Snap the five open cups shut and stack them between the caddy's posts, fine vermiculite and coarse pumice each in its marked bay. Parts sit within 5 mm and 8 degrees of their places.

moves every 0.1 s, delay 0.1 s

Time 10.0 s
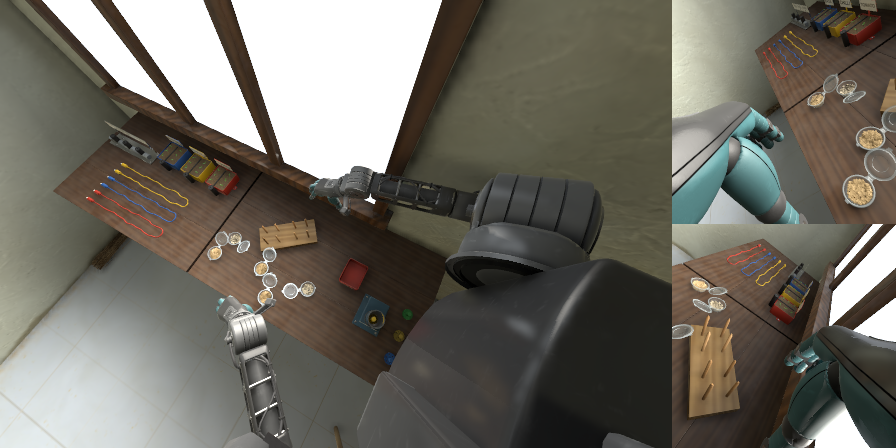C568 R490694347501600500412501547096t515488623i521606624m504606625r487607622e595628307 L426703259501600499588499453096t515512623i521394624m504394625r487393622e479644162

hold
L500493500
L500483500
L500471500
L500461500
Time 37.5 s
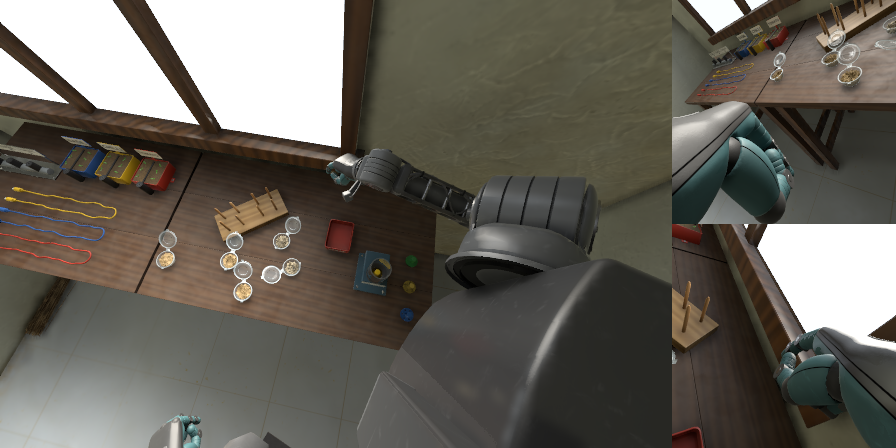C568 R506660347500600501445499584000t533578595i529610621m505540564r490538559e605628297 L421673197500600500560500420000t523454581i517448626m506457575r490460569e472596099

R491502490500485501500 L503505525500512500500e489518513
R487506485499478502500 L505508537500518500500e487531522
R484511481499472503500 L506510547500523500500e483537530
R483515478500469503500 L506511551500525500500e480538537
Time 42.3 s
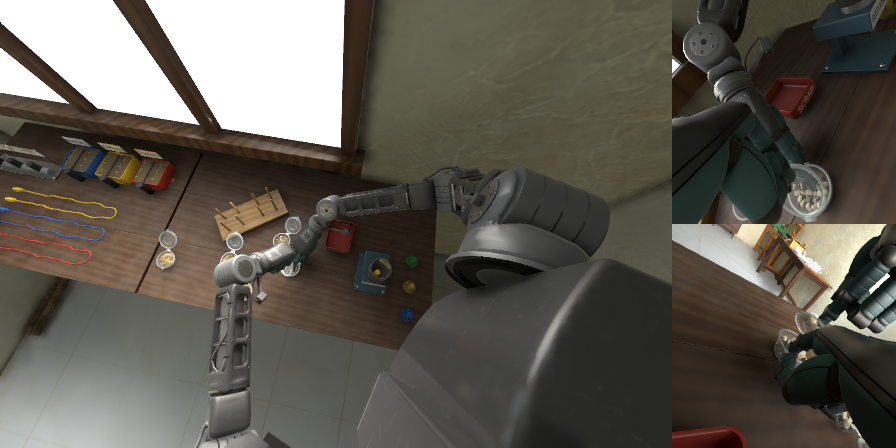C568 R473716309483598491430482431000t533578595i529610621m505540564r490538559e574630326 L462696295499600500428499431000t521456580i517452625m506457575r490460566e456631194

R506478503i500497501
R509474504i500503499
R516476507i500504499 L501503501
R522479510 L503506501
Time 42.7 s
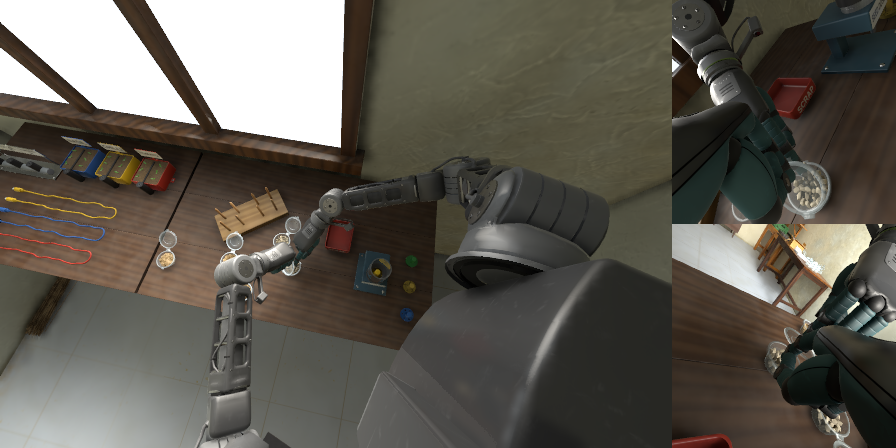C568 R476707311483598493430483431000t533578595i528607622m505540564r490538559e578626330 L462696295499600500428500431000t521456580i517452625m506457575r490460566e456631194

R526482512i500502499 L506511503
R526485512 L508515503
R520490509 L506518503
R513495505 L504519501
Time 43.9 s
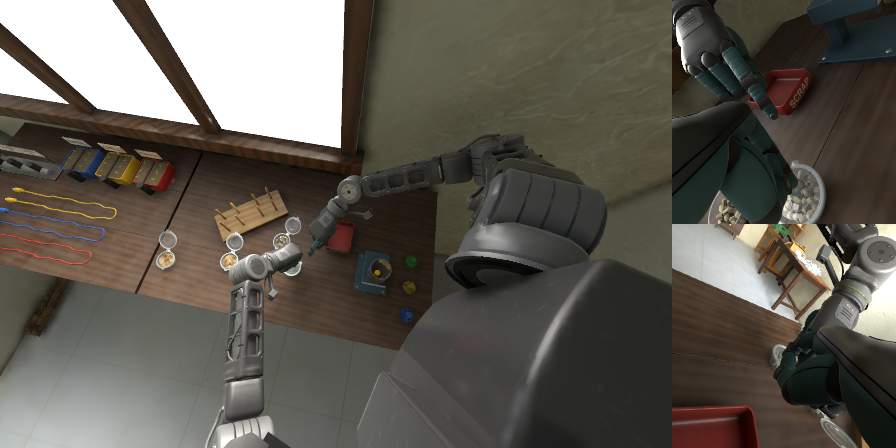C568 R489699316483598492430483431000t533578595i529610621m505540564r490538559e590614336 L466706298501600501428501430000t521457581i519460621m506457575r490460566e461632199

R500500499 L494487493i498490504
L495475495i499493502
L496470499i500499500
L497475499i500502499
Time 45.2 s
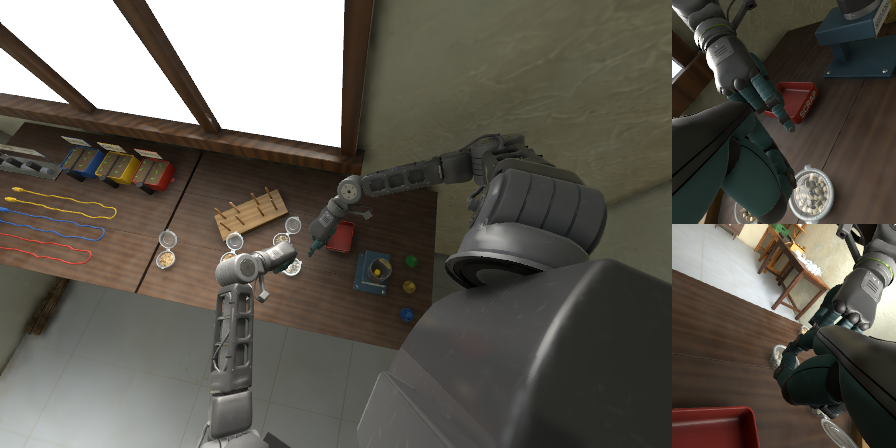C568 R489699316483598492430483431000t533578595i529610621m505540564r490538559e590614336 L464694295500600500428500430000t528451585i516440628m506457584r490461570e456632194

Lt517458484i509444469m500403495r493402518
Lt506473485i509478483r496423488
Lt497485489i505497496m501489492
Lt496497499i503501501m500508507r500490491
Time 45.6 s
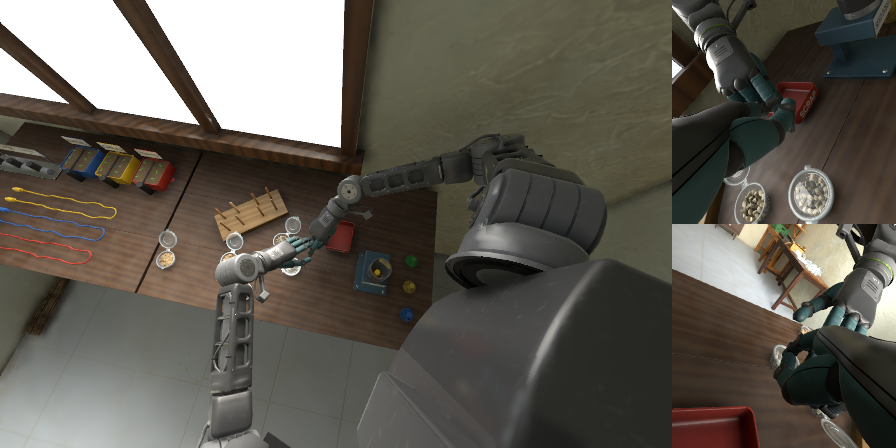C568 R489699316483598492430483431000t533578595i529610621m505540564r490538559e590614336 L464694295500600500428500430031t560401578i524359600m504352608r483369609e456632194

Lt497507508i503510509m500551521r501522513
Lt491516516i502523517m500594496r504577512
L500500500t483521517i501522516m501593455r507600475
Lt480516510i501520512m502556442r506573441
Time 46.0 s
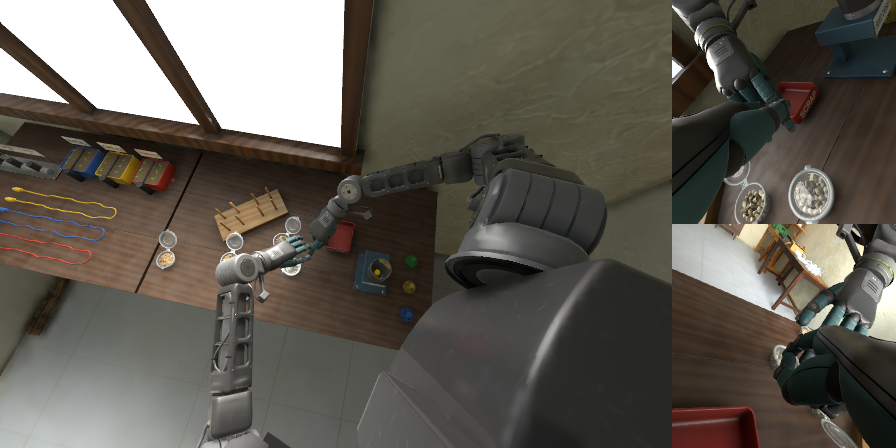C568 R489699316483598492430483431000t533578595i529610621m505540564r490538559e590614336 L464694295500600500428500430002t553404584i528369609m504405626r484389618e456632194

Lt487509504
Lt493504501i501504502
Lt497503502i500504502m500500493r500499494
Lt499502501i500503501m500499495r500500498
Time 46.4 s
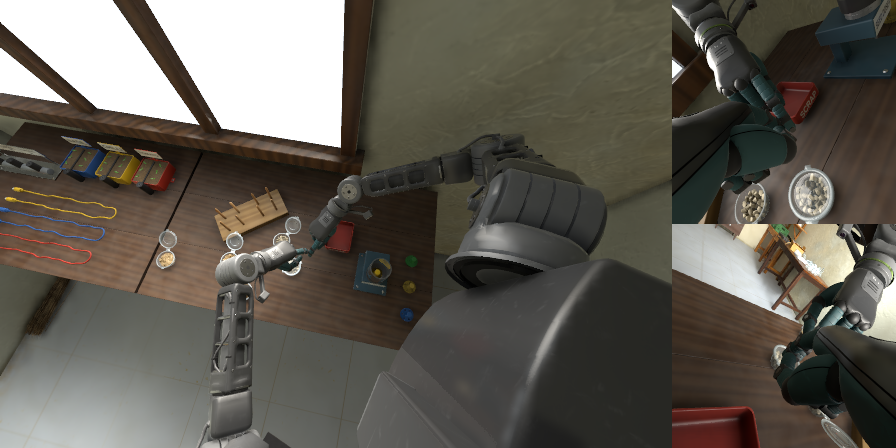C568 R489699316483598492430483431000t533578595i529610621m505540564r490538559e590614336 L464694295500600500428500430000t534420594i529388621m506461569r490462560e456632194

Rt505503500i500506498m500499506r500499501
Rt515509496i500517491m500504534r500498519
Rt520516490i498523486m499545561r498522554
Rt518520483i498523482m499604539r494577555 Li500499500
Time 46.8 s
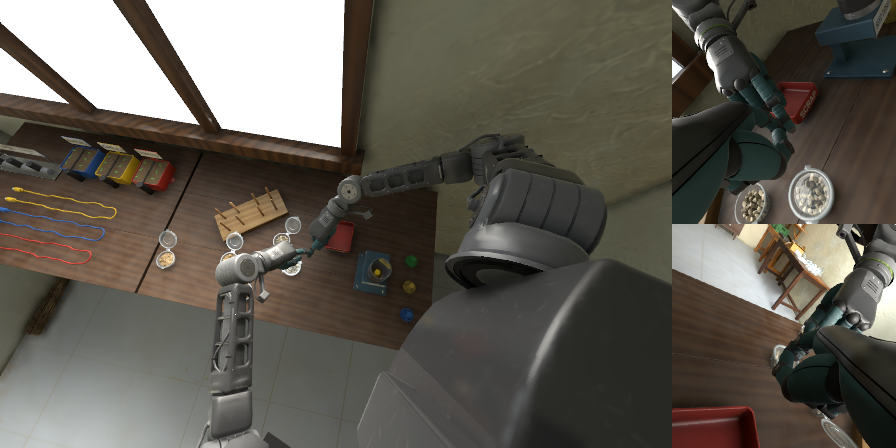C568 R489699316483598492430483431000t538581595i529617619m506538574r490536563e590614336 L464694295500600500428500430000t533422595i528391622m506460564r490462559e456632194

Rt510518482i499515488m499607504r492608517
Rt502511487i498508493m500569477
Rt500504495m502516490r499530486 Li500498499
Rt504495503i496493507m502498501r500503498
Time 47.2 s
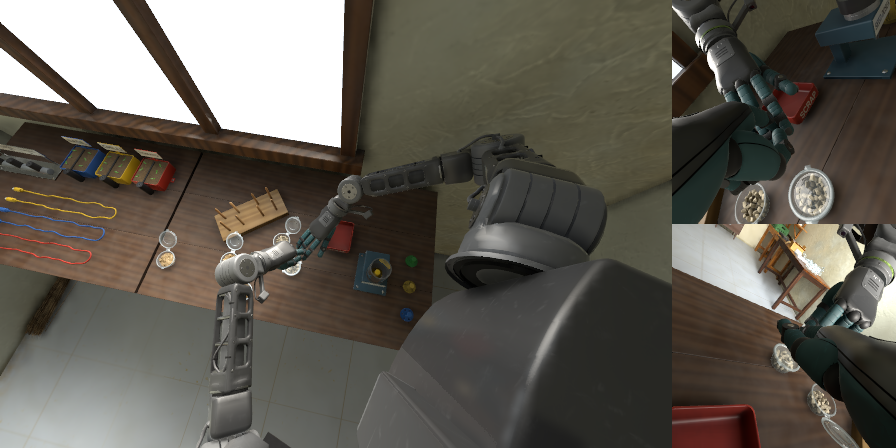C568 R489699317484598493430483431024t557602576i529639602m502643612r483635607e590614336 L464694295500600500428500430000t533422595i529391622m506460564r490462559e456632194

Rt500485510i491468522m502455516r501479513
Rt491472513i487435526m503414496r504430510
Rt478461508i490419517m504413465r507407476
Rt468458496i494441504m504444450r506428451
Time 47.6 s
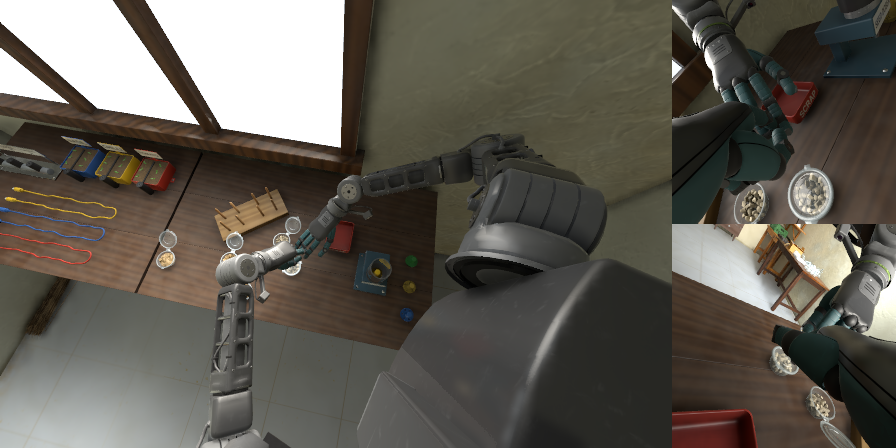C568 R489698316483598492430482431002t554589585i523612622m502600625r484611618e590614336 L464694295500600500428500430000t533422595i528389621m506460564r490462559e456632194

Rt476470492i500473497m502483465r504471453
Rt486484494 Li500501500
Rt492493498i500498499m500499496r500500493
R499500501500501500500t497498498 L499500500
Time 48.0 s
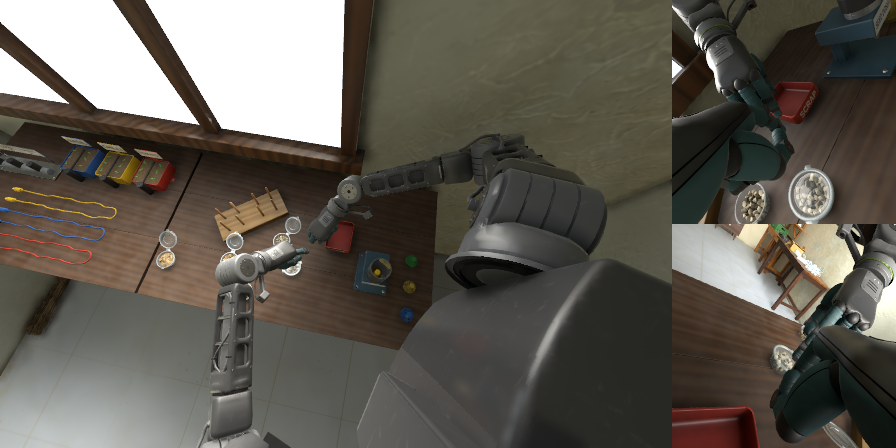C568 R489699316483598492430483431000t526547582i517553626m506544576r490540568e590614336 L464694295500600500428500430000t533422595i529389621m506460564r490462559e456632194

R495498509500505498500t498498499m500500499 L493502501502496499500
R490495518500509496500 L486504503504491498500
R485493525500513495500 L480506503506487497500
R483493529500516494500t499500500i500502501 L477506503507485497500
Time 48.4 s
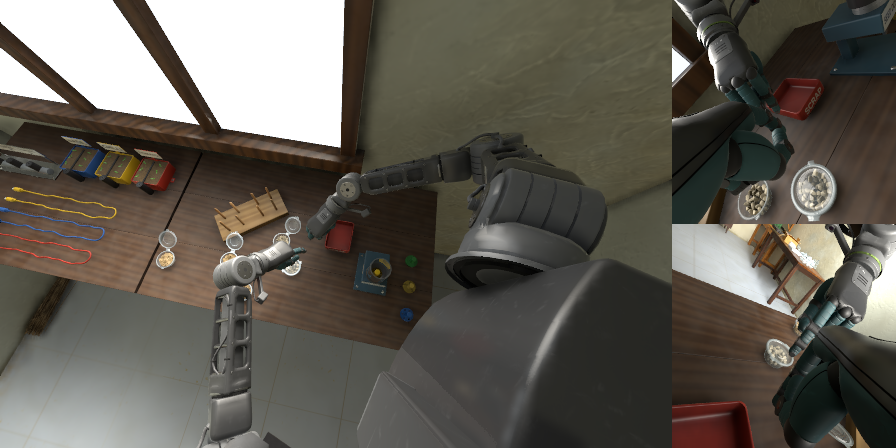C568 R487698320486599493425485436000t522544580i517547624m506544574r490540566e589614337 L461695296501600503433503426000t533422595i529390621m506460564r490462559e457632193

R482492531500517494500i500502501 L475506503507484497500
R481491531501517494500 L476506504507485496500
R481492532502517494500 L476507504507485496500
R482492531502517495500 L476507503506485496500
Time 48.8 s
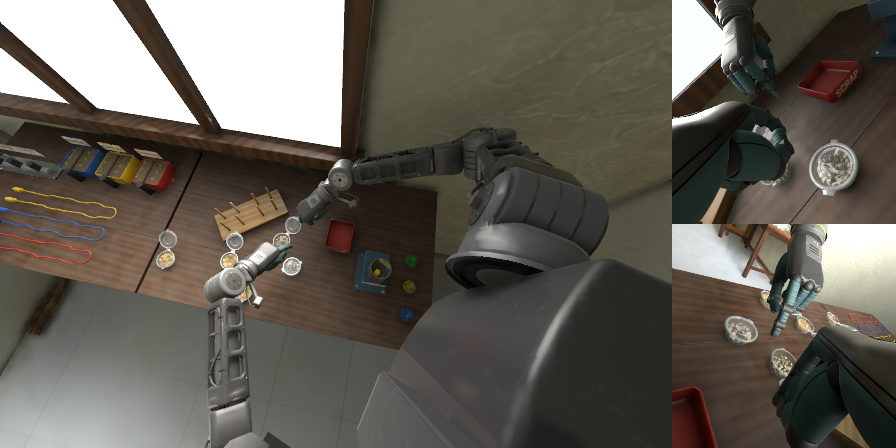C568 R480695333493600496411492455000t521544580i517548625m506544574r490540566e585613340 L451697298504599513451514414000t533422595i529390621m506460564r490462559e458634189

R484493527502515496500 L479506502506486496500
R487494522502512496500 L482505503505488496500
R492497512501507497500 L490504501
R498499504 L496501501501498499500
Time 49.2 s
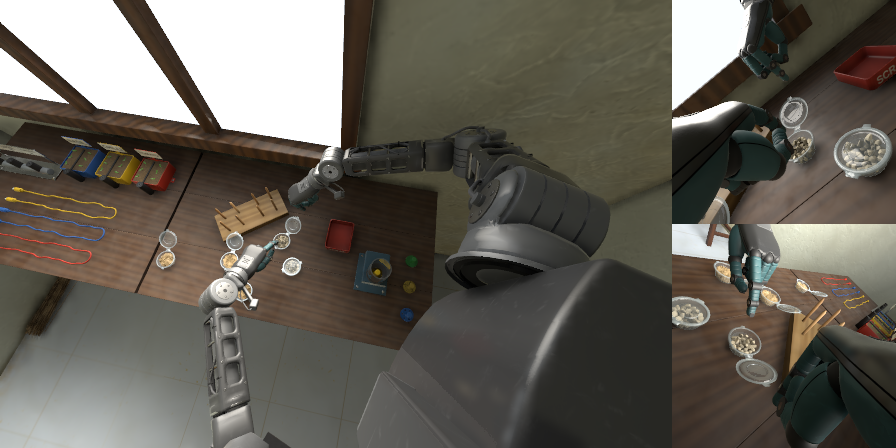C568 R473692344499600500403499475000t521544580i517548625m506544574r490540566e580614341 L443700299507597522470523408000t533422595i529390621m506460564r490462559e460636187

hold
R501500500
R499501500 L501501500
R498507499500500501500 L502508502
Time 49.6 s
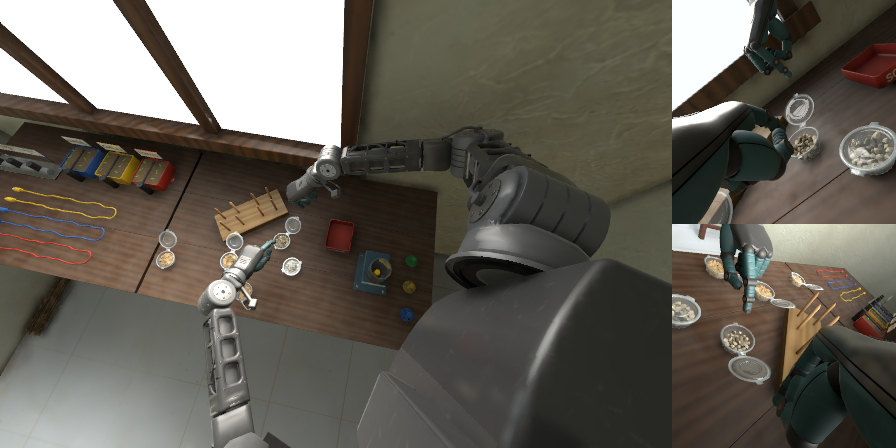C568 R473692345500600500403500477000t521544580i517548625m506544574r490540566e579615341 L442700300508597523472524407000t533422595i529390621m506460564r490462559e460636187

R497515498 L504516503500500501500
R497519497 L505522505
R496519496 L505524505
R497516497 L503521505
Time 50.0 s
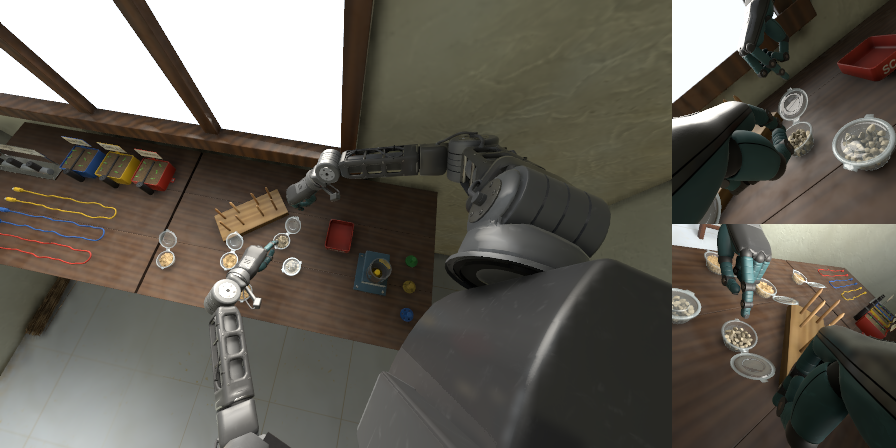C568 R472697345500600500403500477000t521544580i517548625m506544574r490540566e577618339 L443706301507597523472524407000t533422595i529390621m506460564r490462559e462636190

R498513498 L502517504
R498510498 L502514503
R498508498 L503512502
R499507499 L502511502e499497507
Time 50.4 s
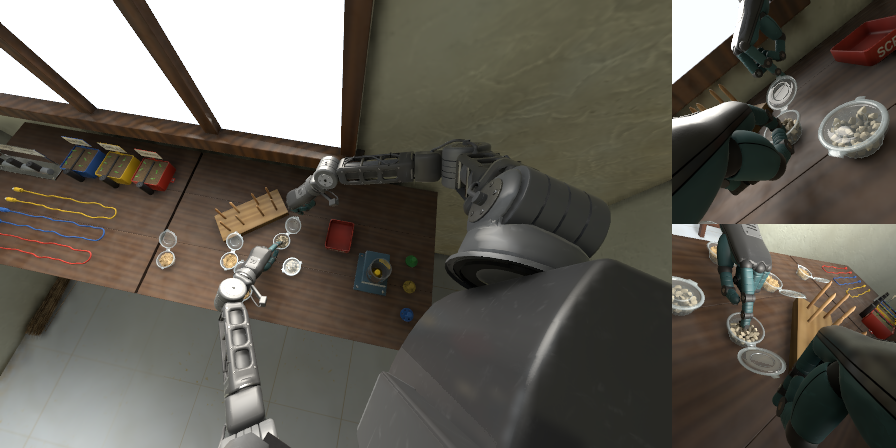C568 R471703343500600500403500477000t521544580i517548625m506544574r490540566e575621337 L444714303507597523472524407000t533422595i529390621m506460564r490462559e464635196

R499506498 L501509502e497496507
R496500495 L500506501
R494493491 Li500501501
R491487487
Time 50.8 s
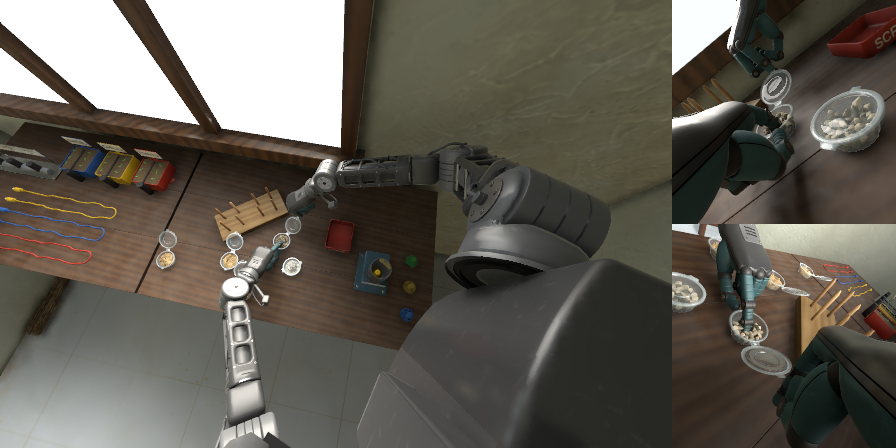C568 R470704342500600500403500477000t521544580i517548625m506544574r490540566e574622336 L445717303507597524472525407000t533422595i529389620m506460564r490462559e464634199

R489483484 Li499502501
R487483482 Li499503501
R486485480
R484489477
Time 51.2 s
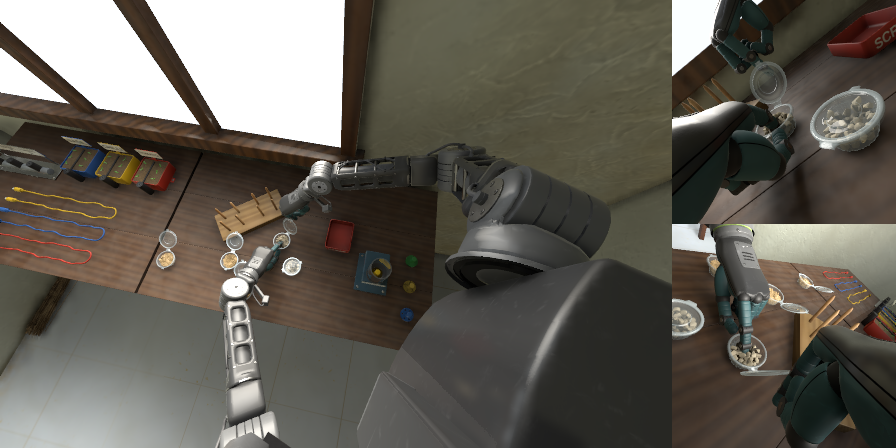C568 R465698336500600500403500477000t521544580i517548625m506544574r490540566e573623336 L445717304507597524472525407000t533422595i529389621m506460564r490462559e464634199

R482492476 Li500503502
R482497476
R483500478 Li500504502
R487503483 Li500502501
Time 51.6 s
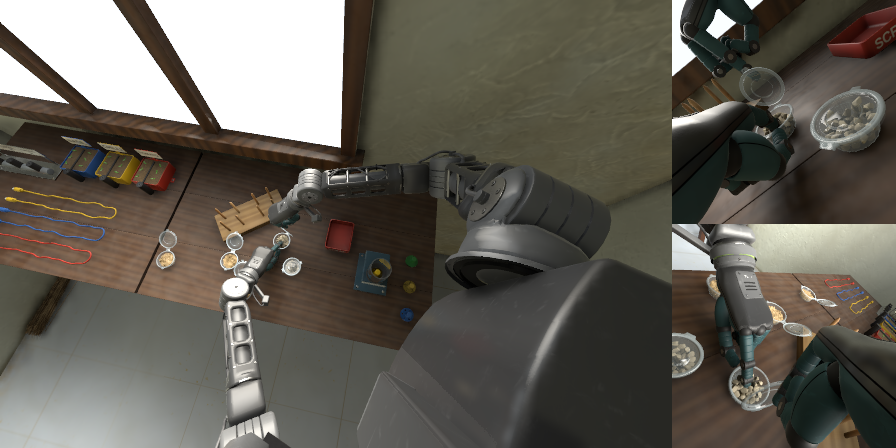C568 R458695326500600500403500477000t521544580i517548625m506544574r490540566e568626333 L445717304507597524472525407000t533422595i529389621m506460564r490462559e464634199

R492504488
R495504493
R497503496 L500500499
R499502498 L500493499
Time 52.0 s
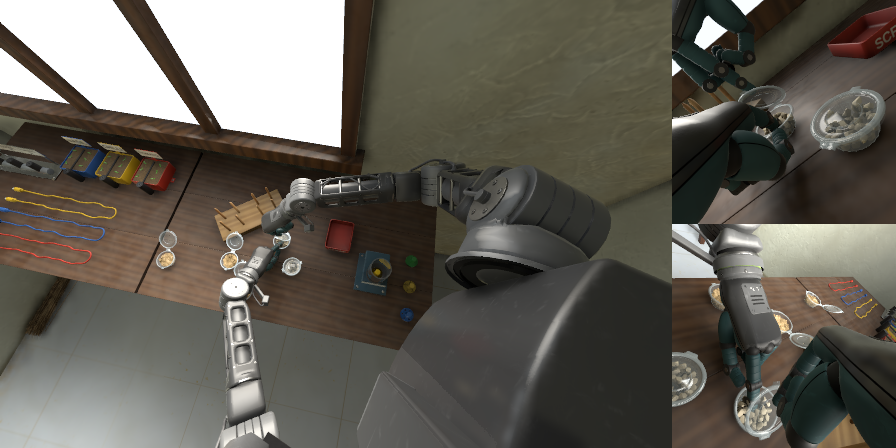C568 R454696321500600500403500477000t521544580i517548625m506544574r490540566e565630330 L445717304507597524472525407000t533422595i529388621m506460564r490462559e464634199

L499485498i499502500e490501485
R500501500 L497477496i499502500e487501479
L493474492i500500499e487501477
R498503499 L491476486e489500474
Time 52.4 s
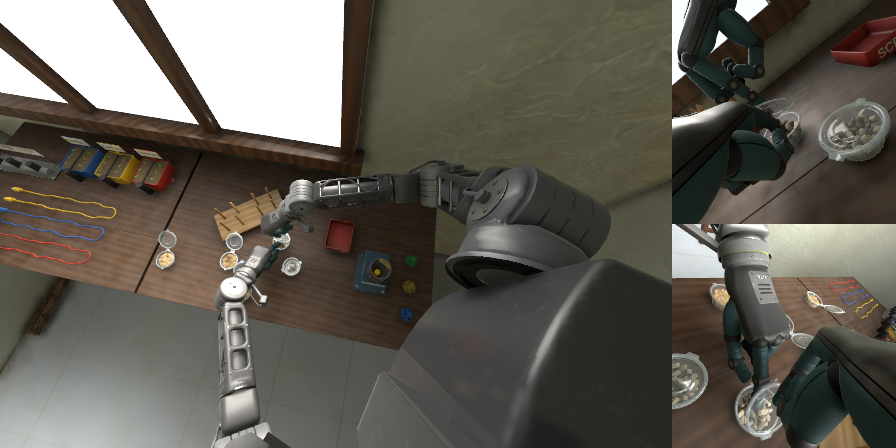C568 R454697320500600500403500477000t521544580i517548625m506544574r490540566e564630329 L444711303506597523472524407000t533422595i528391622m506460564r490462559e461634194

R498506497 L487479480
R496511494 L484482477i500499500
R495515493 L483485478
R496518494 L487490483
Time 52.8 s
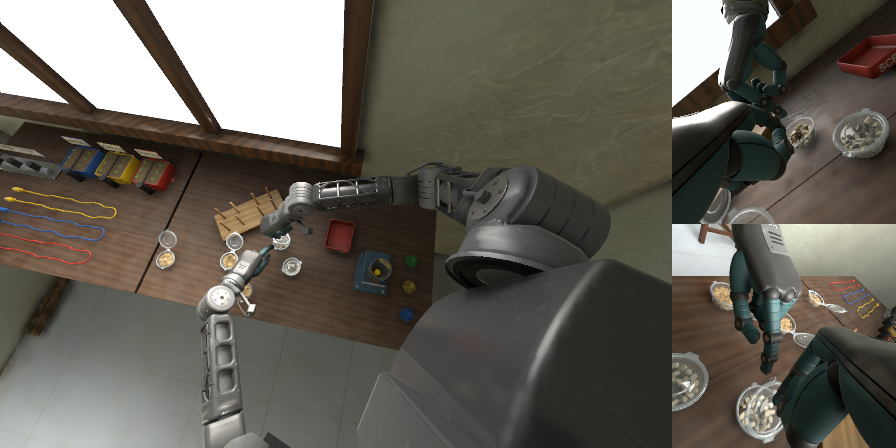C568 R453699319500600500403500477000t521544580i517548625m506544574r490540566e563631328 L439702295506597523472524407000t533422595i529390621m506460564r490462559e456635183

R498519497 L491494488e500501490
R499517499 L496497494
R500514500
R503517500i499503501
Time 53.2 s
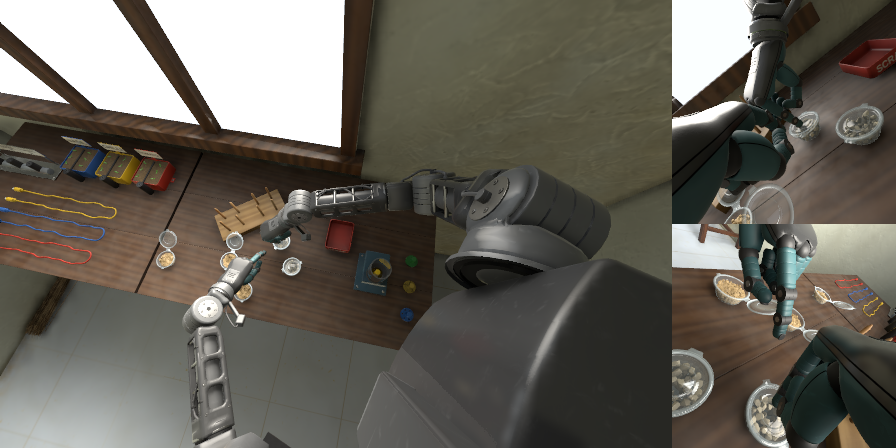C568 R451706318499600500403499477000t521544580i518545624m506544574r490540566e560633326 L435699290507597523472524407000t533422595i529390621m506460564r490462559e455635178

R505520500 L501501500
R507519500i499506502
R509517500i498510504
R511510501
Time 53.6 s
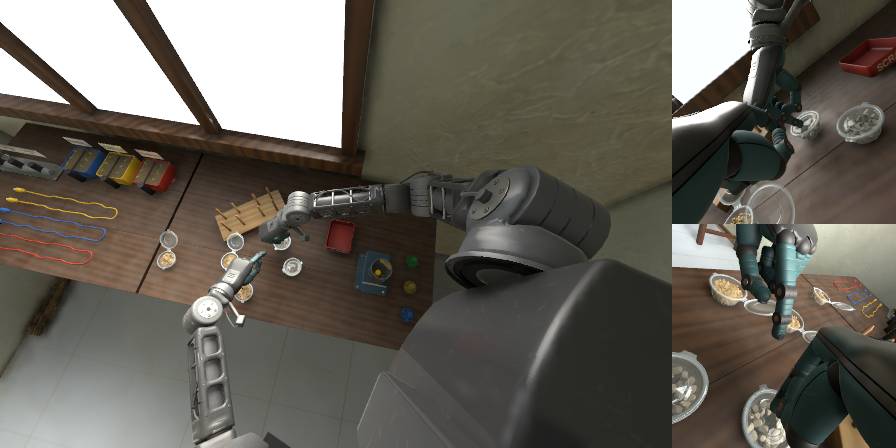C568 R449707317498600499403498477000t521544580i519538621m506544574r490540566e559634325 L434699290506597523472524407000t533422595i529390621m506460564r490462559e456635178

R513501502
R511488503i498511504
R507477504i498511503
R502470504i499503501
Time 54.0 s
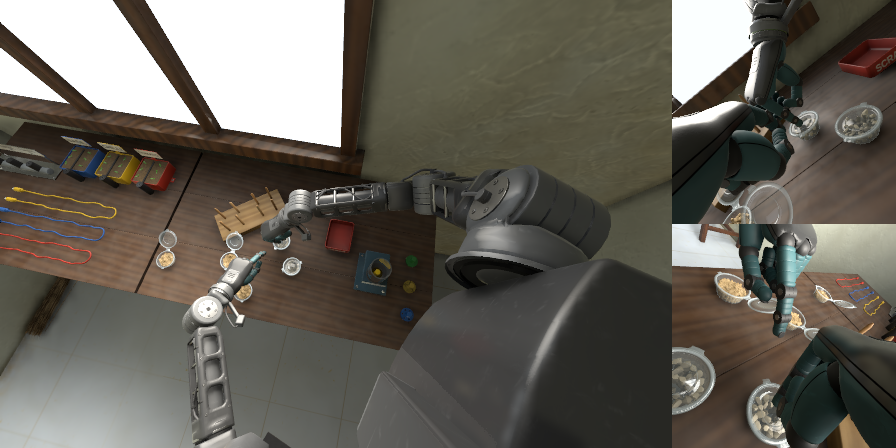C568 R452705318500600500403500477000t521544580i517549625m506544574r490540566e561633326 L435699290507597523472524407000t533422595i529390621m506460564r490462559e455635178

R501475502i500499500
R501486501
R501495500i500497499
hold
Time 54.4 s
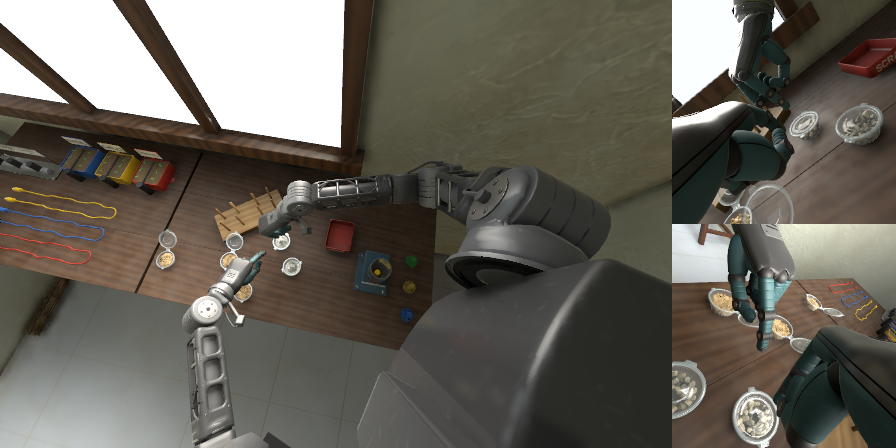C568 R453695319500600500403500477000t521544580i517549625m506544574r490540566e564630329 L435699290507597523472524407000t533422595i529390621m506460564r490462559e455635178

Ri500499500
hold
hold
hold
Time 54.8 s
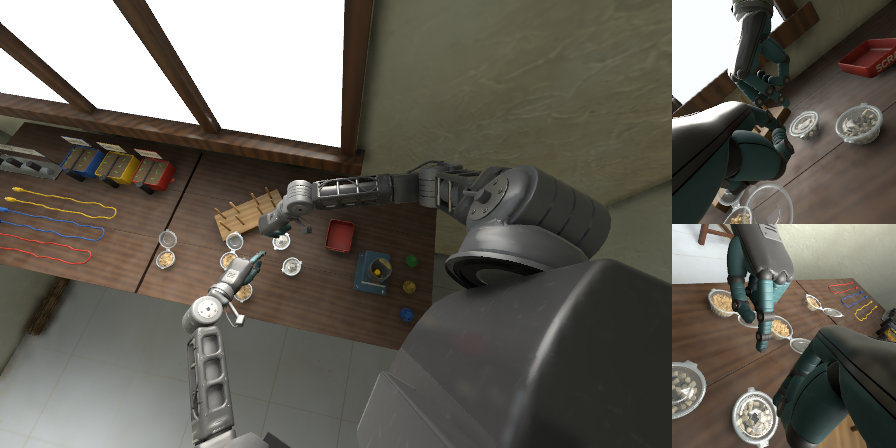C568 R453695319500600500403500477000t521544580i517548624m506544574r490540566e564630329 L435699290507597523472524407000t533422595i529390621m506460564r490462559e455635178

hold
hold
hold
hold
